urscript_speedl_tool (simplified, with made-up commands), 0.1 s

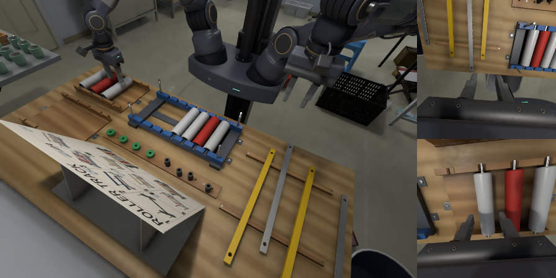R -360 492 715, 1 100 0, -88 1 48, 50. L 251 312 401, 0 100 0, -88 0 48, 36. Camera 1372, 5 77 63, 100 -7 0

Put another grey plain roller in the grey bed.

right: speedl(in_tool([-0.002, 0.001, 0.007, 0.00, 0.00, 0.00]), a=5)
right: rq_move(139)
left: speedl(in_tool([0.000, 0.000, 0.000, 0.00, 0.00, 0.00]), a=5)
left: rq_move(172)
